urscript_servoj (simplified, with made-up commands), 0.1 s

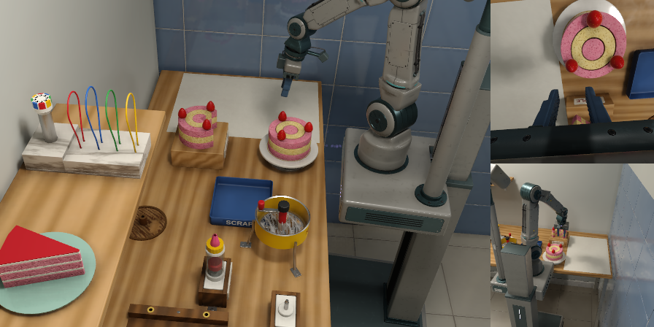R joints 43 -1 17 133 7 41 -36, 379 -135 1084, 15 2 -99, -9 100 0, 37. Torso joints 582. Base. Camera 295 1381 2095, 10 -74 -66, -99 -16 3
servoj([0.7520, -0.0123, 0.2999, 2.3200, 0.1289, 0.7091, -0.6339])
rq_move(169)
set_torso([0.582])
set_base([0.000, 0.000, 0.0000])

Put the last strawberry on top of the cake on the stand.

servoj([0.7517, -0.0157, 0.2981, 2.3121, 0.1295, 0.7214, -0.6347])
set_base([0.000, 0.000, 0.0002])
